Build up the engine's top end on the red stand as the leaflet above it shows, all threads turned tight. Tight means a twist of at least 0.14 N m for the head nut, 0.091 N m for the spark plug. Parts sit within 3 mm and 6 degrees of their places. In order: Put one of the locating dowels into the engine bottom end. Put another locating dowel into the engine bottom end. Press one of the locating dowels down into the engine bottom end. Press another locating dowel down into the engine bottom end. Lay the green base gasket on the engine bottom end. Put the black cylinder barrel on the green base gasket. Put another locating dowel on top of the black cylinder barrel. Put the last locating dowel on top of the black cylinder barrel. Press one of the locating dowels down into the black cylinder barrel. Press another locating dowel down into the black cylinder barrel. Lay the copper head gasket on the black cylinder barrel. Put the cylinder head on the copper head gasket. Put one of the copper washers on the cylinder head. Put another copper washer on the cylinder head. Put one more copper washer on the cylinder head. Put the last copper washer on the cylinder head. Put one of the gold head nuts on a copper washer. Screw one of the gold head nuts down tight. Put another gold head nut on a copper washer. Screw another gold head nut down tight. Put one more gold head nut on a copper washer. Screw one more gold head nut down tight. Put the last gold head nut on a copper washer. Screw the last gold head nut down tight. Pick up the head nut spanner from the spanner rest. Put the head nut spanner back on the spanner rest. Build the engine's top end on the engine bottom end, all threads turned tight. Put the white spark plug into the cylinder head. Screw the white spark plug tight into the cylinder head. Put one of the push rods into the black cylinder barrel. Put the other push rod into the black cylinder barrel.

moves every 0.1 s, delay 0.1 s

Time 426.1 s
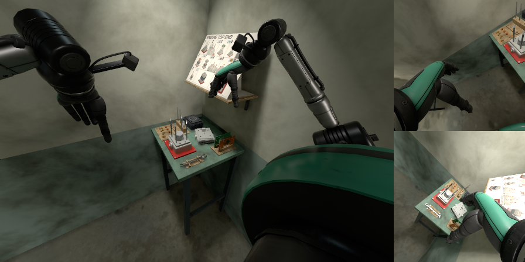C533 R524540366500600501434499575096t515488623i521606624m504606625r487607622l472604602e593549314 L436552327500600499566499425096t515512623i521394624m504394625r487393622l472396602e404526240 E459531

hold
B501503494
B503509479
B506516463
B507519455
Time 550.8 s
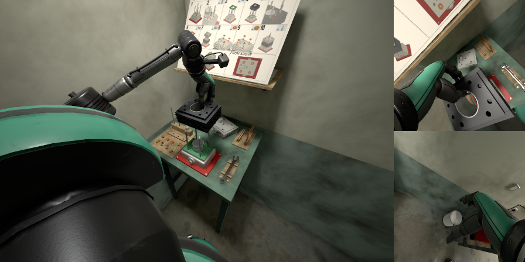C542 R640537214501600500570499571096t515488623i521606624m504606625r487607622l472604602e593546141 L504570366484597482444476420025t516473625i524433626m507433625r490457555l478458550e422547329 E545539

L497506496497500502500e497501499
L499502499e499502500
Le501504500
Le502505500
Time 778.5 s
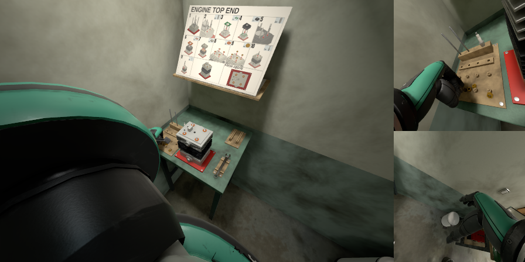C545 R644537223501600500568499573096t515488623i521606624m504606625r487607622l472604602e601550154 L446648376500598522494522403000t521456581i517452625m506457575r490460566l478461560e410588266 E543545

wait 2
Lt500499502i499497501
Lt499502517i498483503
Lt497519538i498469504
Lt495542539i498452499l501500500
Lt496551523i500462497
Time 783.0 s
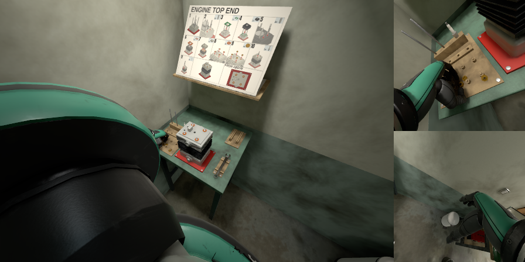C545 R644537223501600500568499573096t515488623i521606624m504606625r487607622l472604602e601550154 L445661377499600499451499413011t517472607i518435607m506457574r490460566l479461559e400565296 E543545

L500504500
hold
L499502500i500500501
Lt500497500i500502501
Lt500495500i500504501
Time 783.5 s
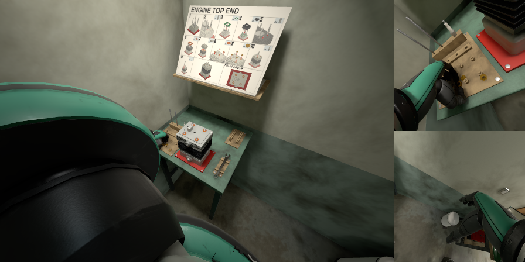C545 R644537223501600500568499573096t515488623i521606624m504606625r487607622l472604602e601550154 L446662378499600499451499413011t517472606i518435607m506457574r490460566l479461559e400566297 E543545

Li500504501
Li500505500
Lt500498500i500505500
hold
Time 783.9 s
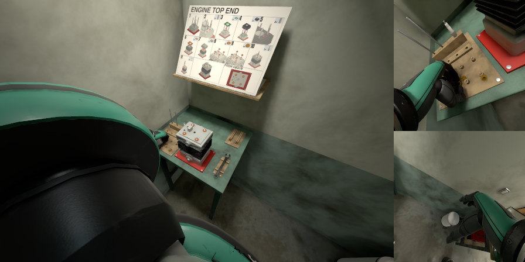C545 R644537223501600500568499573096t515488623i521606624m504606625r487607622l472604602e601550154 L446662378499600499451499413004t517467606i518438607m506457574r490460566l479461559e400566297 E543545

Lt500498500i500504501
Lt500501499i500501499
Lt501499498i501503498m501499498r500500498l500500498
Lt501498498m501500497r500500497
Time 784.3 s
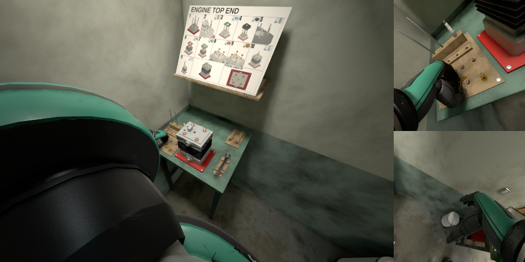C545 R644537223501600500568499573096t515488623i521606624m504606625r487607622l472604602e601550154 L446662378499600499451499413002t517466607i518441608m506457574r490460566l479461559e400566297 E543545

Lt500497499i500503500m500500497l500500497
L500500499m500500497r500500497
L500499499m500500497r500500497l501500498
L499497499t500497499i500503499m500500497r500500497l501499498
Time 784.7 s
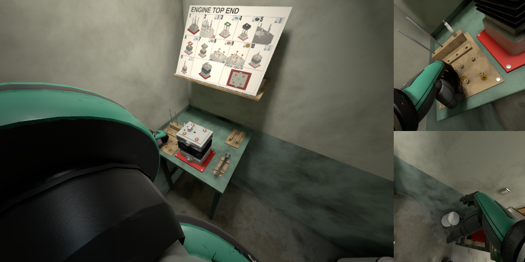C545 R644537223501600500568499573096t515488623i521606624m504606625r487607622l472604602e601550154 L446662378499600499451499413002t518466606i518441607m506457570r490460563l479461556e400566297 E543545

L499495500i501504499m500500497r500500497l500499498
L500492500
L500489500m500499498r499499498l500499498
L500486500
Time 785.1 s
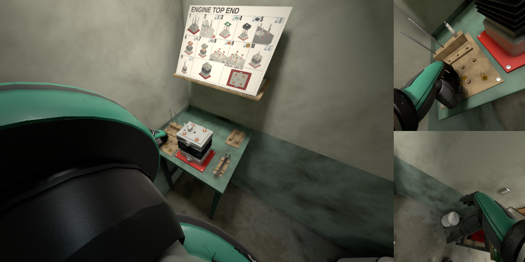C545 R644537223501600500568499573096t515488623i521606624m504606625r487607622l472604602e601550154 L445660377499600499451499413002t518466606i519442608m506457566r491460559l479460554e400565297 E543545

L500485500
L501488500t500496499i500504498m500500499r500498499
L500491500
L500495500
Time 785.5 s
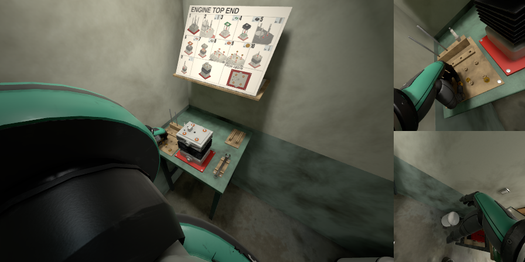C545 R644537223501600500568499573096t515488623i521606624m504606625r487607622l472604602e601550154 L445655378499600499451499413002t517466606i519442608m506456565r490459558l479459553e398562295 E543545

hold
hold
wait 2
Le501506496
Le503518487
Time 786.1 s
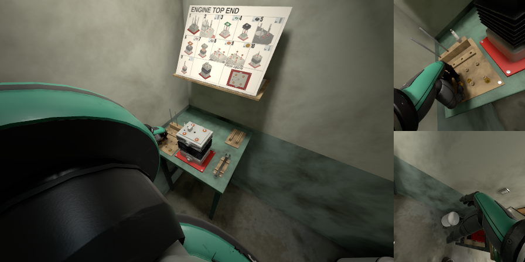C545 R644537223501600500568499573096t515488623i521606624m504606625r487607622l472604602e601550154 L446654377499600499451499413002t517466606i518442608m507456564r490458557l479459552e398562295 E543545

Le507529479
Le511534477
Le515534478
Le518534479
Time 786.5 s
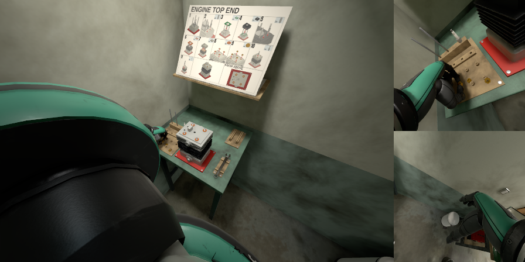C545 R644537223501600500568499573096t515488623i521606624m504606625r487607622l472604602e601550154 L446654378499600499450499413002t517466606i518442608m507456564r490458557l479459552e400572288 E543545

Le522534481
Le522530484
hold
L500500500
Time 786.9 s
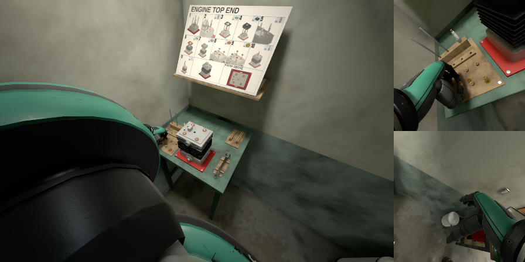C545 R644537223501600500568499573096t515488623i521606624m504606625r487607622l472604602e601550154 L446654378499600499450499413002t517466606i518442608m507456564r490458557l479459552e408585281 E543545

hold
hold
L504492498
L510483495
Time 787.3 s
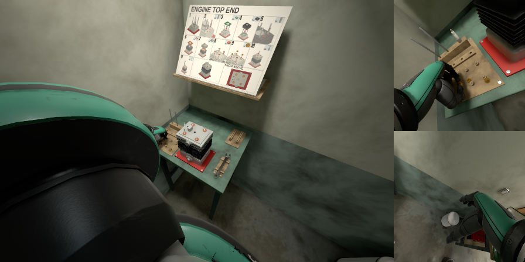C545 R644536223501600500568499573096t515488623i521606624m504606625r487607622l472604602e601550154 L446653377499600499450499413002t517466606i518442608m507456564r490458557l479459552e409586280 E543545

L518471491501501499500
L524463488
L527458487500501499500
L527457487500501499500
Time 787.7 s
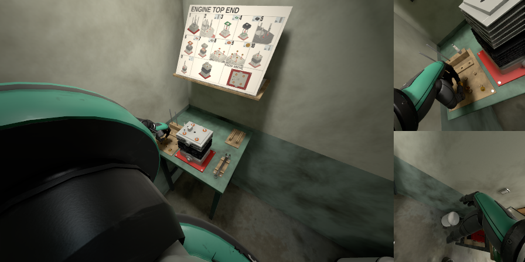C545 R644536223501600500568499573096t515488623i521606624m504606625r487607622l472604602e601550154 L454641374500600500450500414002t517466606i518442608m507456564r490458557l479459552e408585277 E543545

L527457487
L526457487500501499500t501497499i501505497
L527459486
L527462485500501500500
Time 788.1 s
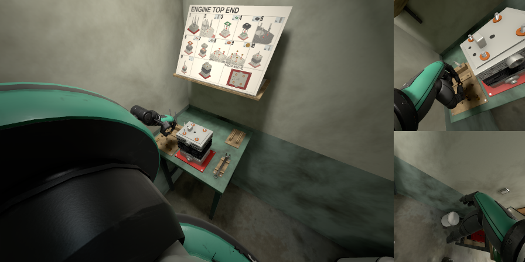C545 R644536223501600500568499573096t515488623i521606624m504606625r487607622l472604602e601550154 L464623368501600501449501414002t518466606i518442608m507456564r490458557l479459552e407584277 E543545

L530465483501502500500
L533468481501502499500
L536473479
L538479477501501499500
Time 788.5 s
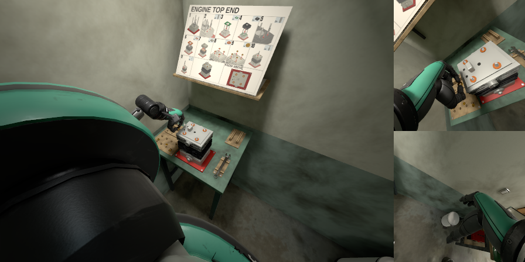C545 R644536223501600500568499573096t515488623i521606624m504606625r487607622l472604602e601550154 L477609361501600502447503415002t518466606i518442608m507456564r490458557l479459552e407584280 E543545

L540487475
L540494476501502499500
L532504480
L523512486
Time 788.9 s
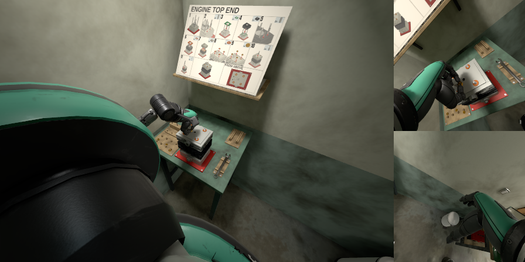C545 R644536223501600500568499573096t515488623i521606624m504606625r487607622l472604602e601550154 L493605352502600504446504416002t518466606i518442608m507456564r490458557l479459552e410585286 E543545

L512515492
L504513498
hold
L499503500
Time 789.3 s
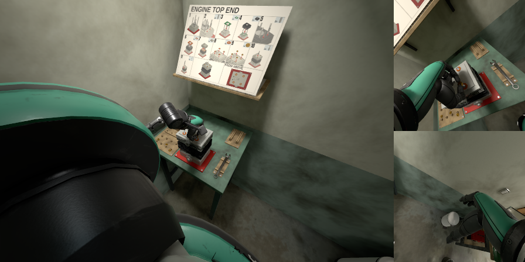C545 R644536223501600500568499573096t515488623i521606624m504606625r487607622l472604602e601550154 L497610349502600504446504416002t518466606i518442608m507456564r490458557l479459552e412587287 E543545

L500500500501500500500
L500500500
hold
hold
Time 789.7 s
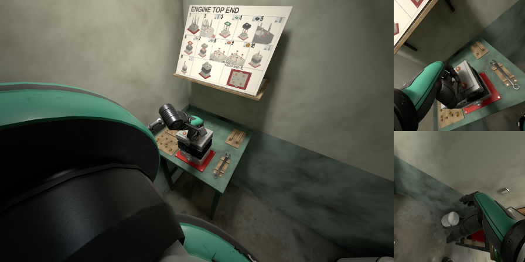C545 R644536223501600500568499573096t515488623i521606624m504606625r487607622l472604602e601550154 L497611349502600505446505416002t518466606i518442608m507456564r490458557l479459552e412587286 E543545

hold
L500500500499500501500
L500501501498500501500
L500502501497500501500
L499503501497500501500
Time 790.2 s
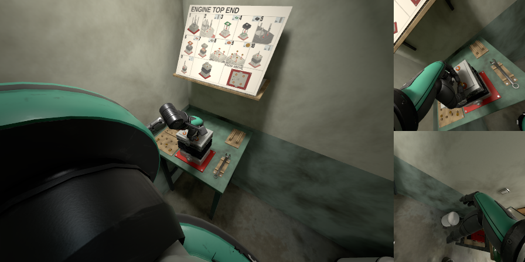C545 R644536223501600500568499573096t515488623i521606624m504606625r487607622l472604602e601550154 L497611349501600503446503416002t518466606i518442608m507456564r490458557l479459552e412587287 E543545

L500503500
L500504500
hold
L499502499
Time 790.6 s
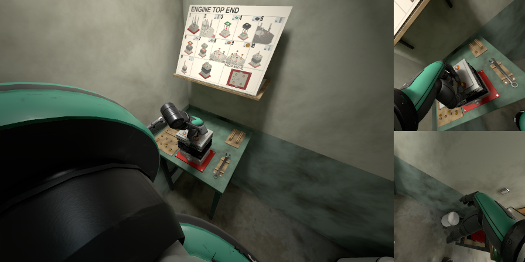C545 R644536223501600500568499573096t515488623i521606624m504606625r487607622l472604602e601550154 L497612349500600501446501416002t518466607i518443608m507456564r490458557l479459552e412587288 E543545

L500501500
Lt500496499
Lt500497499
hold
hold
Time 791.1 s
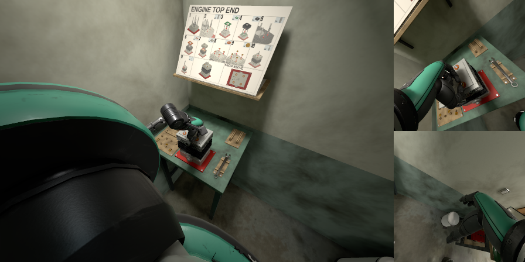C545 R644536223501600500568499573096t515488623i521606624m504606625r487607622l472604602e601550154 L497613349500600501446501416002t518466607i518443607m507456564r490458557l479459552e412587288 E543545

L500501500t500494498i501506497l500500499
Li501506496m500499499r500499499l500499499
L500502500
L500503500
hold
L500503500500502501500
L500503500500511501500l500500499
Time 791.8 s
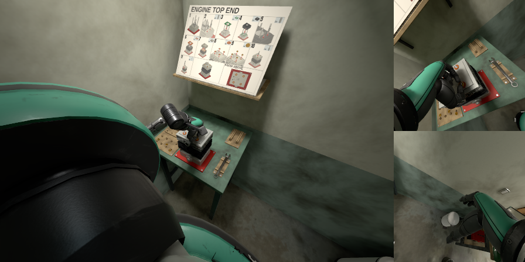C545 R644536223501600500568499573096t515488623i521606624m504606625r487607622l472604602e601550154 L497613349500600501445501416002t518466606i518443607m506455563r490457556l478458551e412587288 E543545

L501503500500522500500
L501503500499536500500
L501503500499548500500
L502502500500553500500e491472529
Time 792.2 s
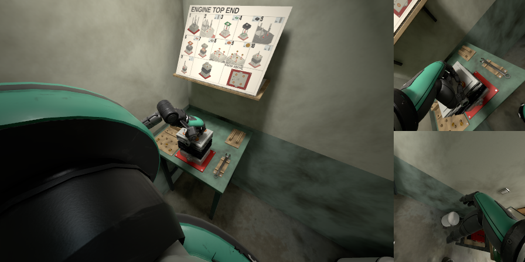C545 R644536223501600500568499573096t515488623i521606624m504606625r487607622l472604602e601550154 L498613349500600500419500442002t517466606i518442607m506455563r490457556l478458551e408581291 E543545

L502502500500552499500
L502501500500544499500
L501501500500533499500
L500501500500518500500
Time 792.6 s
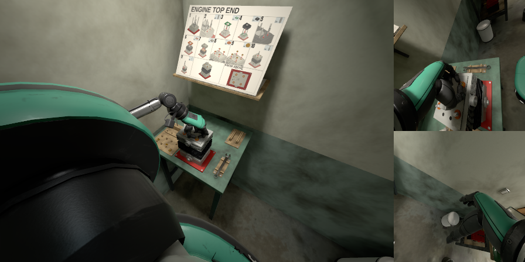C545 R644537223501600500568499573096t515488623i521606624m504606625r487607622l472604602e601550154 L498613349501600499400501505002t518466606i518442607m506455563r490457556l478458551e407571303 E543545

L500501500500507500500t500496499i501505498
Lt500499499i500502499
Lt500501500i500499500
Lt500502500i500498500
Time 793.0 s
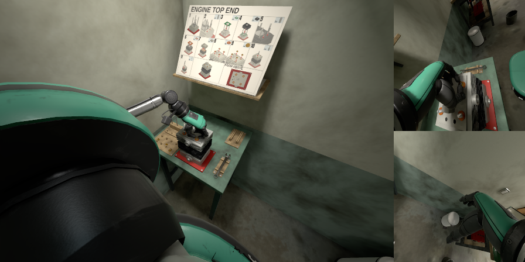C545 R644537223501600500568499573096t515488623i521606624m504606625r487607622l472604602e601550154 L498613349501600499401501515002t518466606i518442607m506455563r490457556l478458551e408570306 E543545

Lt500503500i500497500
Lt500503500i500497500
Lt500503500i499496500m500501504r500502503l500501503
Lm500500506r500501503
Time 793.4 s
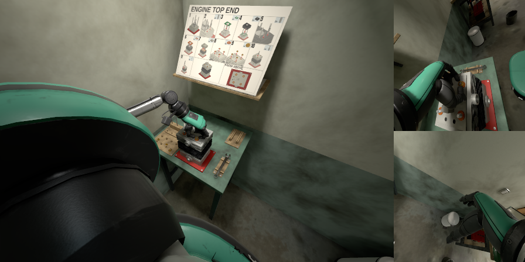C545 R644537223501600500568499573096t515488623i521606624m504606625r487607622l472604602e601550154 L498613349501600499401501515007t518469606i518439607m506455563r490457556l478458551e408570306 E543545

Li499498500m500500506r500502506l501502506
Li500499500m500500506r500501505l501501503
Lm500501505r500500503
Lm500500502r500500502l500500502
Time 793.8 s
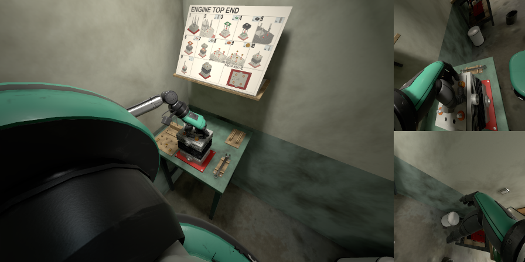C545 R644537223501600500568499573096t515488623i521606624m504606625r487607622l472604602e601550154 L498613349501600499401501515010t518470606i518436607m507456572r490459563l479460556e408570306 E543545

Lm500500501r500500502
Lm500500501
Lr500500502l500500502
Lr500501501
Le506514494
Ll501501500e513526489
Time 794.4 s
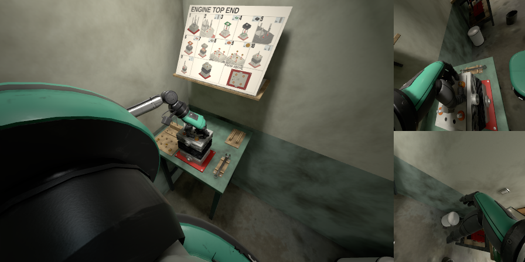C545 R644537223501600500568499573096t515488623i521606624m504606625r487607622l472604602e601550154 L498613349501600499401501515009t518470606i518436607m507456574r490460566l478460559e408570306 E543545

Le517532486
L500500499e519530487
Le520528488
Le515519492
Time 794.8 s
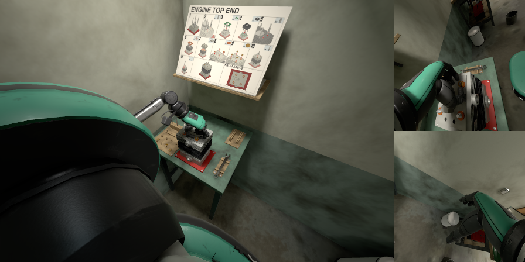C545 R644537223501600500568499573096t515488623i521606624m504606625r487607622l472604602e601550154 L498614349501600499401501515009t518470606i518436607m507456574r490460566l479461559e414581301 E543545

hold
hold
L500500500
hold
hold
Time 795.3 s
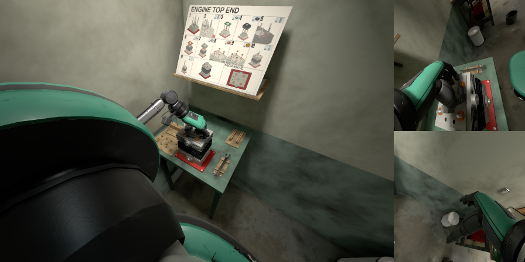C545 R644536223501600500568499573096t515488623i521606624m504606625r487607622l472604602e601550154 L498613349501600499401501515009t518470606i518436607m507456574r490460566l479461559e418586299 E543545

L499500500500491501500
L498500500500479502500
L498500500500464501500
L498500499500453500500e501516464
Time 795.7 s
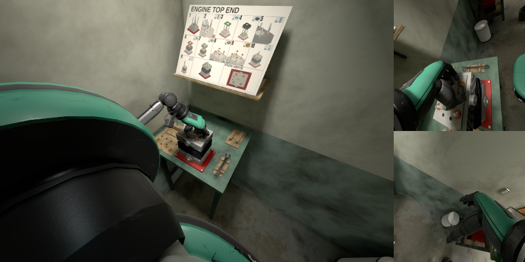C545 R644537223501600500568499573096t515488623i521606624m504606625r487607622l472604602e601550153 L498614349499600499400499496009t518470606i518436607m507456574r490460566l479461559e417587296 E543545

L498500499500446500500
L499499499500443500500e517521465
L500499499501443500500
L500499499501443501500
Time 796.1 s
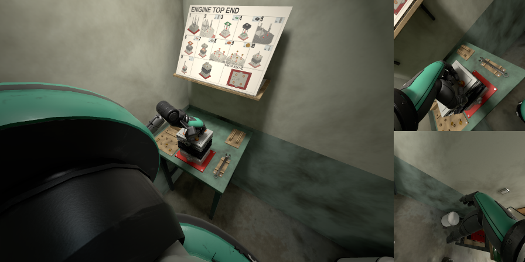C545 R644537223501600500568499573096t515488623i521606624m504606625r487607622l472604602e601550154 L497614348500600499431499428009t518470606i518436607m507456574r490460566l479461559e420594282 E543545

L500500499500443501500
L500500499500443501500
L500499498500452501500
L501499498500463501500t500499500i500501500
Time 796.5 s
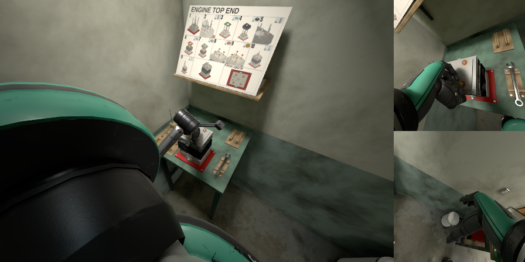C545 R644537223501600500568499573096t515488623i521606624m504606625r487607622l472604602e601550154 L497614348500600499503499400009t518470606i518436607m507456574r490460566l479461559e435603277 E543545

L501500499500479501500t500495500i501505500
L501500499500491501500
L499500500i500505500
Li500505500
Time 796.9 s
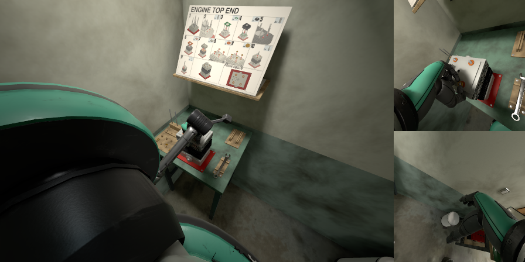C545 R644537223501600500568499573096t515488623i521606624m504606625r487607622l472604602e601550154 L497613348500600500529500404003t518466606i519440608m507456574r490460566l479461559e445606277 E543545

Lt500503500i500505500
Lt500501499i500501499
Lt500498499i501502498m500500498r500499498l500499499
L501500499500501500500t500497499i501503498m500500497r500500497l500500497
